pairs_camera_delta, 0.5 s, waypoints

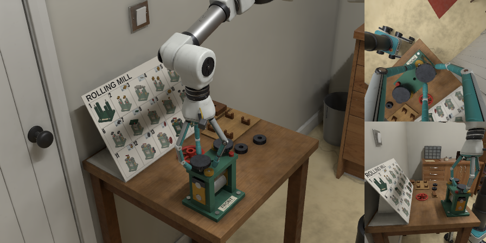R 50 105 1303, 6 84 54, -91 -18 37, 63, tips 0 -38 199, 33 19 199, -33 19 199. Base. Camera 972, -6 -84 -54

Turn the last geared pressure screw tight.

position x=+0 y=+0 z=+0 rotation rx=-3.6 ry=-50.6 rz=-32.3 grip=-1 thumb thumb_x=+0 thumb_y=+0 thumb_z=+0 index index_x=+0 index_y=+0 index_z=+0 middle middle_x=+0 middle_y=+0 middle_z=+0 | base forward=+0 left=+0 turn_left=+0.0
